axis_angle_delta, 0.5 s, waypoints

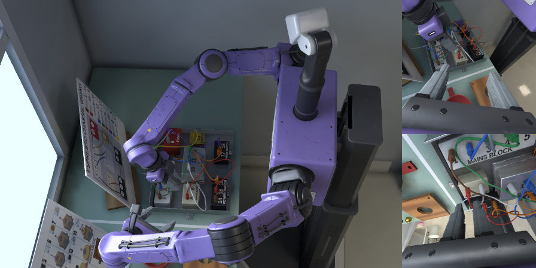R 421 117 135, -47 1 -88, -2 -100 0, 19. L 428 292 237, -35 -74 -57, -91 42 0, 70. Base. Camera 164 906 1624, 11 -55 -83, -99 -15 -3

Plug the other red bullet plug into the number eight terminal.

right position: 0.6 -0.3 8.4; rotation: -0.08 -0.82 -0.57 8.2; gripper: 7.0
left position: 0.0 -0.1 0.0; rotation: -0.13 0.90 0.41 0.3
base: 0.0 0.0 0.0
